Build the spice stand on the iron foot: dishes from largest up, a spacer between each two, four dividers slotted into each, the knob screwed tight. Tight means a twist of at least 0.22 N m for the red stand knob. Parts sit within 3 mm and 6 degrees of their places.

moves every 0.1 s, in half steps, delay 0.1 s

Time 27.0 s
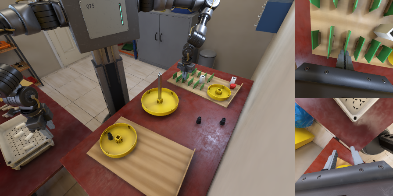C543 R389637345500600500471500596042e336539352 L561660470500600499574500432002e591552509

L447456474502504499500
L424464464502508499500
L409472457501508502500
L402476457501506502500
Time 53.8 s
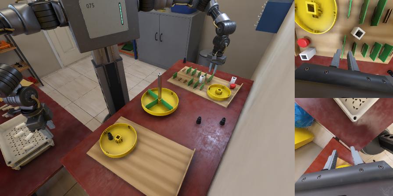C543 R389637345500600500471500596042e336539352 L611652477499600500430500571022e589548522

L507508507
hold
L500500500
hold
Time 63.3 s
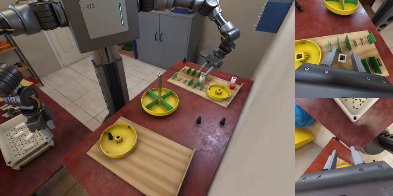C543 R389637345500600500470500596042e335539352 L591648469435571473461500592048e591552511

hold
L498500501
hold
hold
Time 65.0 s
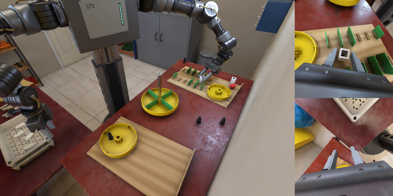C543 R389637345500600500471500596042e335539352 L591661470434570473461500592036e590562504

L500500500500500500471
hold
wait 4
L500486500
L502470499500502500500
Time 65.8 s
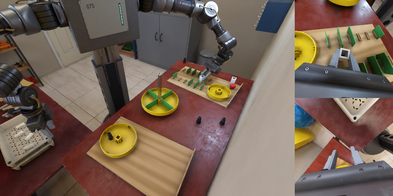C543 R389637345500600500471500596042e335539352 L591661470434570473461500592026e590562504

L507448493500510500500
L509432486500520500500
L494426475500530500500
L474428464501536502500e503460443
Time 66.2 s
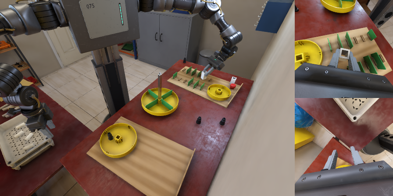C543 R389637345500600500471500596042e335539352 L593649468432571479470500596026e591555502

L449436460501536502500e503468460
R502500499 L428442458501534502500
L419446460500534500500
L418450458500532500500e504466482
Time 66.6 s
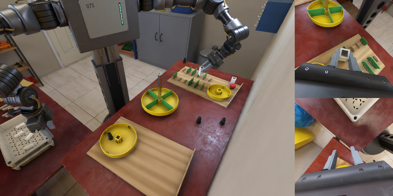C543 R389637345500600500471500596042e336539352 L581635459429571497496500600026e592546495

R498500501 L418450455501530502500e498468470
R497500500 L417450454501532502500
L418450455501532502500
L418450455498532501500
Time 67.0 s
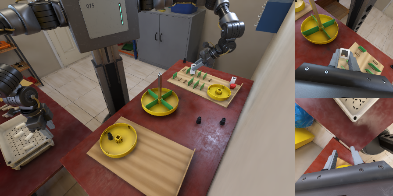C543 R388637345500600500471500596042e336539352 L563624449431571515520500598026e592540490

L421452456498532501500
L421452456501532502500e480458418
L421452456501532502500e474454413
L419452453500532500500e469464414
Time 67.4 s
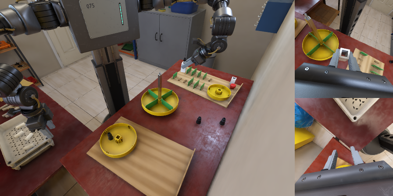C543 R389637345500600500471500596042e335539352 L546614440436570531543500590026e590533475

L419454453500532500500e467472413
L420456454501532502500e455468407
L421460456500530503500e447468410
L422464453498528501500e438466411
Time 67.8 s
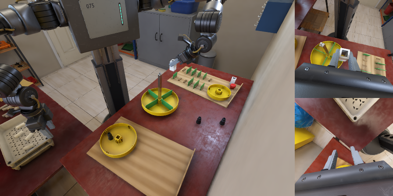C543 R388637345500600500471500596042e335539352 L529604429445570546564500577026e581526456

L428472456500526500500e437472417
L441482463501520502500
L461496477501512502500
L479504488500508500500
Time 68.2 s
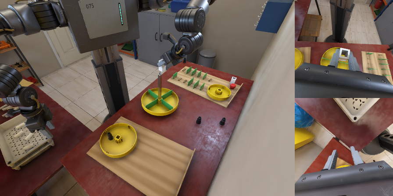C543 R388637345500600500471500596042e335539352 L514599420454570555576500565026e568520438

L492504496
L500502500
hold
L500500500
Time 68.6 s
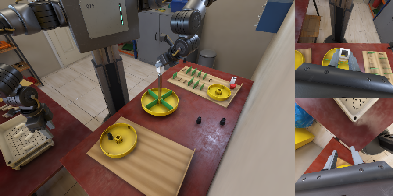C543 R389637345500600500471500596042e335539352 L513600419455570556578500563026e565521434

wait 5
L501500502
hold
hold
hold
L500510500
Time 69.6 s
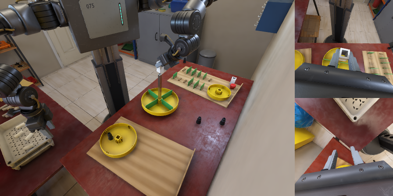C543 R388637345500600500471500596042e335539352 L513600419455570556578500563026e565521434

L500520500
L500522500
L500520500
L500520500
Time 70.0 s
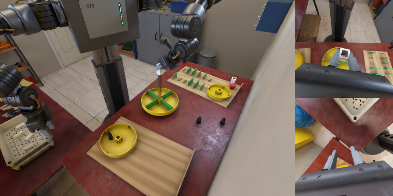C543 R388637345500600500471500596042e335539352 L513604419455570556578500563026e565523434

L500526500
L500542500497500500500
L500562500
L500576500
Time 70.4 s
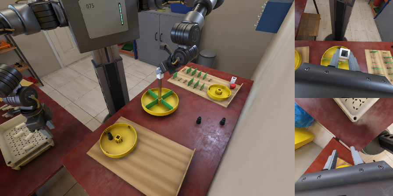C543 R388637345500600500471500596042e335539352 L513611419455570555578500563026e565527432

L500582500
L500586500
L500584500
L500584500
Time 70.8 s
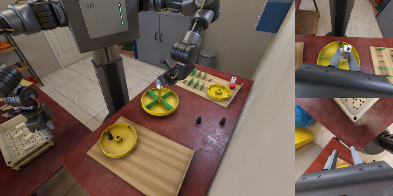C543 R388637345500600500471500596042e335539352 L513629419455570555578500563026e563539429

L502580499
L500566500
L500548500
L500530500
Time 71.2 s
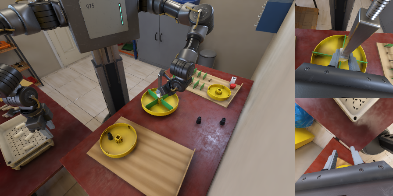C543 R388637345500600500471500596042e335539352 L513645419455570555578500563026e559551426

L501518502500500500516
hold
L500502500
hold
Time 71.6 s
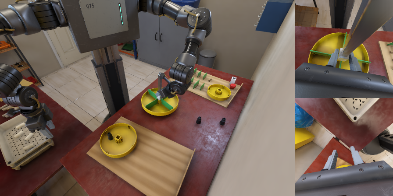C543 R388637345500600500471500596042e335539352 L513649419455570555578500563039e557555426

L500500500
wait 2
R514502502
R532506507500502500500
R558510512500508500500
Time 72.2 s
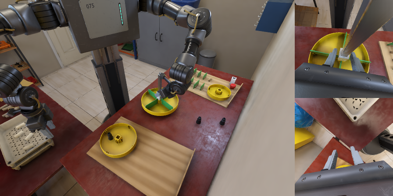C543 R389637345500600500471500596042e336539351 L513649419455570555578500563042e557555426

R583516516500512500500
R600520519500518500500
R604520521500522500500e611516462
R605520522500522500500e613514468
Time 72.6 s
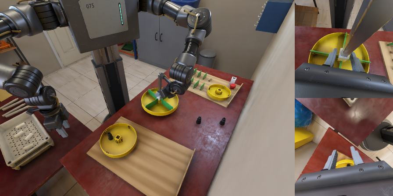C543 R406640349500600500479500598042e353542343 L513649419455570555578500563042e557555426

R604522521500522500500e612522478
R604524521500524500500e614526487
R603524519499524498500e610524495
R593522519499520498500
